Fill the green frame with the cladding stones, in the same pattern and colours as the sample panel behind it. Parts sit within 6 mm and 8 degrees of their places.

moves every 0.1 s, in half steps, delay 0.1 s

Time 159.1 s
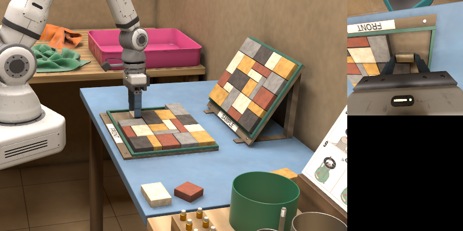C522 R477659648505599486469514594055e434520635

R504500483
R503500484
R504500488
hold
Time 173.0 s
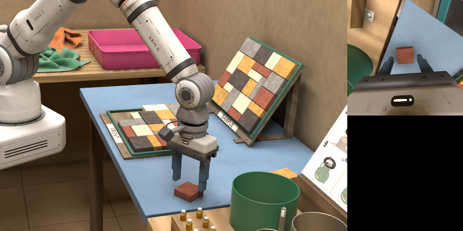C522 R516660538500600501423499564066e455540575

R500526500
R500514500
R500506500
hold
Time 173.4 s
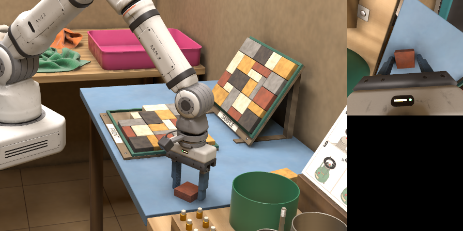C522 R516665538500600501423499564066e458543574

hold
R500500500500500500476
hold
hold
hold
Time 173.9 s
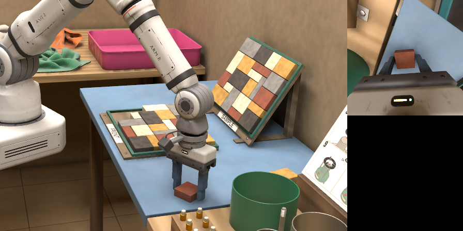C522 R516665538500600501423499564052e458543574

hold
hold
R500486500
R500466500
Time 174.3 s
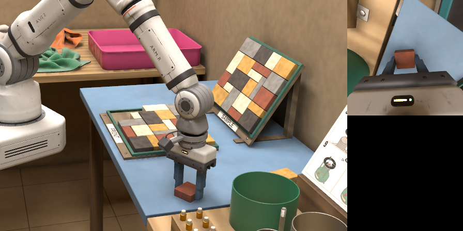C522 R516664538500600501423499564050e457542574

R495446515500498500500
R485434540500492500500
R477442569500484500500
R470462590500478500500
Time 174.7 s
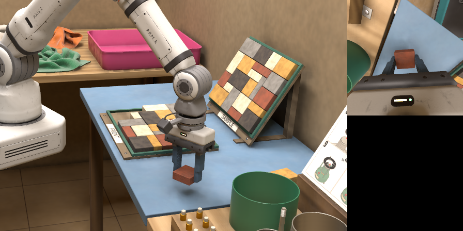C522 R514654544500600501420500561050e453537578

R467484600500476500500
R465494605501474502500
R465498605501474502500
R465500605500474500500
